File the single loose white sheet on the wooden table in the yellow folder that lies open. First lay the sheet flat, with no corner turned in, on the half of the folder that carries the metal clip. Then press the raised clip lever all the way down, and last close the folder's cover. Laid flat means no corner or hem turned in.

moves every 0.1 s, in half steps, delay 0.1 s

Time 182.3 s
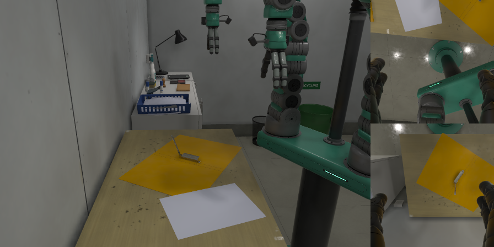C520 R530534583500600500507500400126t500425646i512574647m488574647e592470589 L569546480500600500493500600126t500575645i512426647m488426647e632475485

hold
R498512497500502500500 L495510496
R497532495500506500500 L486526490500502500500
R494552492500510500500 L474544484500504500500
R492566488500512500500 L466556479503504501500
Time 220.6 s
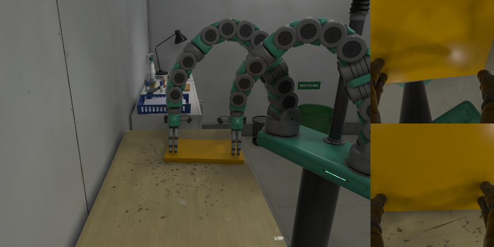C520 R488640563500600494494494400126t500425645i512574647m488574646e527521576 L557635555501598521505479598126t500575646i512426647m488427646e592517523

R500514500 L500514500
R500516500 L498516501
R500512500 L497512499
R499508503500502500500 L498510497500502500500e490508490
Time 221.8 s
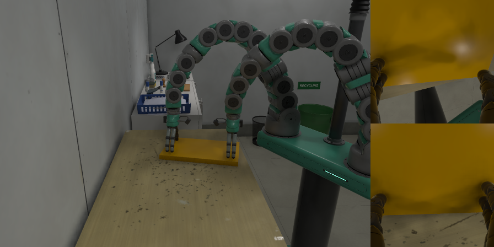C520 R487643568499600494481493402126t500425645i512575646m488575646e525523580 L553637551504598519519481596126t500575646i512426647m488426646e586520519

R501506536500526500500i500495502m500495502 L477508477503526498500
R502506535502524499500i500495502 L476506480503524498500
R503506529502522499500m500495502 L479506483506522498500
R503506525502518499500i500495502m500495502 L483508485506518498500
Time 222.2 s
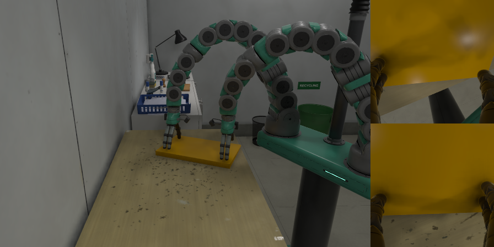C520 R486643575497600494464493407126t500425645i512575646m488576646e526522584 L549637546507598517536481592126t500575646i512426647m488426646e582522515

R502506520502514499500 L485508489503514498500
R502506513502512499500m500494502 L489508491503512498500
R501506509502508499500i500494502 L494508495503508498500
L498508497i500499500
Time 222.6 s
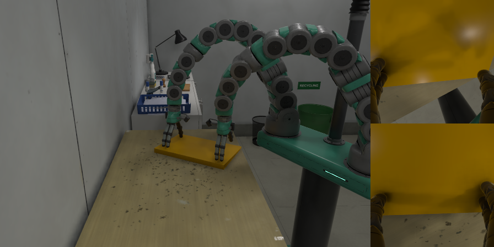C520 R487643579497600494453493412126t500425645i512575646m488575646e526522587 L545637543509598517546481587126t500575646i512426647m488426646e579523513

hold
Ri500494503m500494503
Li500499499
R499504503 L499504498
R501490502m500493502 L499490498i500498499
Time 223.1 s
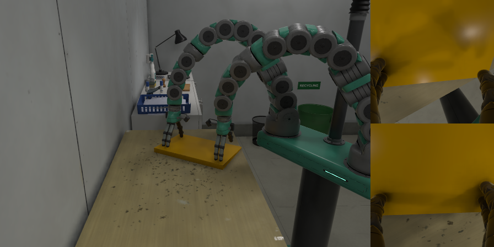C520 R487643580497600494451493413126t500425645i512574647m488575647e527522587 L545637543509598517548481586126t500575646i512427647m488426646e579523513

R501472502502502499500 L500472500
R500452500i500498501m500497501 L502450499i500499500
R503434501i500503498m500504498e529458490 L501434494i500501500
R508420502i500504498m500505498e539448490 L505422482499498498500
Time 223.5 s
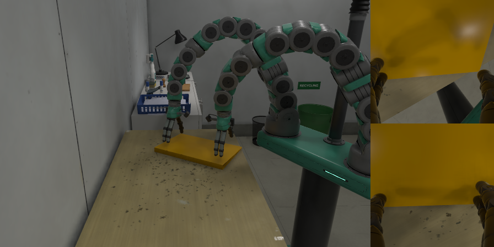C520 R487637580497600494451494413126t500424645i512569649m488569649e529518587 L545632543510598518548480585126t500575646i512425646m488426646e580520511

R517408503i500504498 L511416466497496499500
R529402504 L515422444494492502500
R536404507 L520434428491488501500
R542408508m500501500 L522442416489486502500
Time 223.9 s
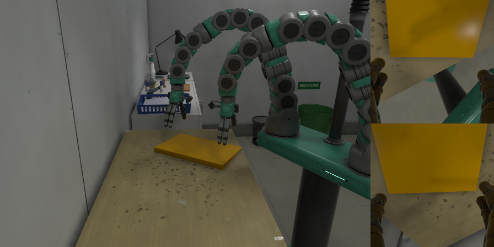C520 R492616581496600495451494413126t500425645i512574647m488573647e540506586 L547613533508598516544483588126t500575646i512426646m488426646e589509506

R541412506 L523446411488486504500
R538422505 L522448409488486504500e553460456
R531432506 L522444412489486502500
R525450505 L521448415489486502500
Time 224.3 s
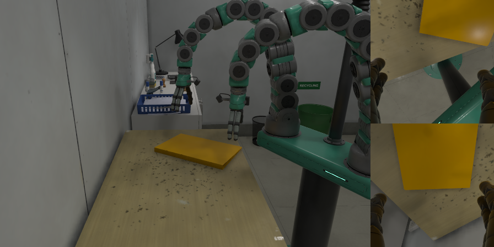C520 R499599582496600495451493413126t500424645i512574647m488574647e554495587 L552603517504599510537489592126t500575646i512426646m488426646e601499497

R517462503 L521452418489486502500
R508478502 L519458426489488502500
L516464438491490501500
L511472453493492500500
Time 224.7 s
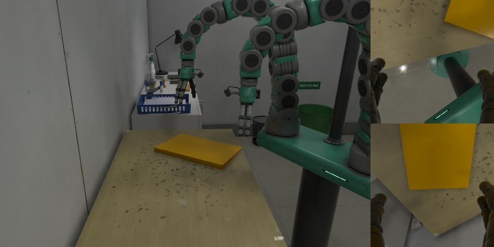C520 R503591583497600495451494413126t500424645i512574647m488574647e560490587 L557592499501600503527497596126t500575646i512426646m488426646e611492490

L509480464496494501500
L505490479
L503496493
hold
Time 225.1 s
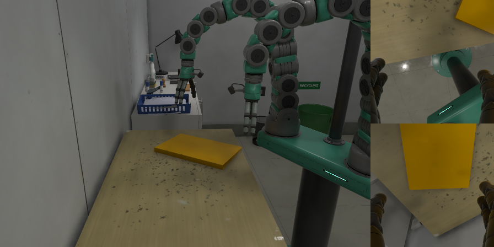C520 R503591583497600495451494413126t500424645i512574647m488574647e560490587 L558588492500600501523499597126t500575646i512426646m488426646e615490488

hold
hold
hold
hold
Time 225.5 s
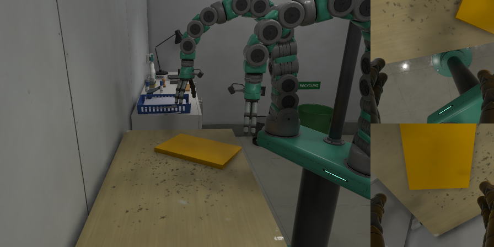C520 R503591583497600495451494413126t500424645i512574647m488574647e560490587 L558588492500600501523499597126t500575646i512426646m488426646e615490488

hold
hold
hold
hold
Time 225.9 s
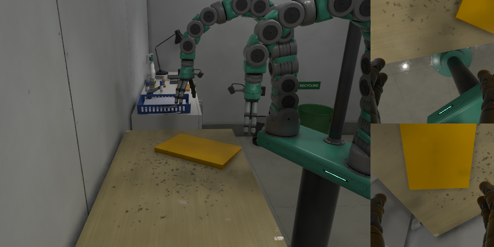C520 R503591583497600495451494413126t500424645i512574647m488574647e560490587 L558588492500600501523499597126t500575646i512426646m488426646e615490488

done
